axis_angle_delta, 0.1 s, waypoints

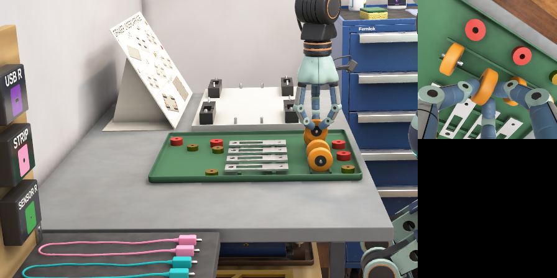R 272 361 838, 1 1 -100, -11 99 1, 16, tips 0 -19 147, 11 9 145, -12 9 145. Base. Camera 208 1843 1238, 19 -94 -28, -98 -19 -4

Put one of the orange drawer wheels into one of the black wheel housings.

position: 0.3 -1.8 2.5; rotation: -0.37 0.75 0.56 0.3; gripper: 0.1; thumb: 0.0 0.8 -0.3; index: -0.4 -0.5 -0.2; middle: 0.3 -0.4 -0.2
base: 0.0 -0.1 0.0
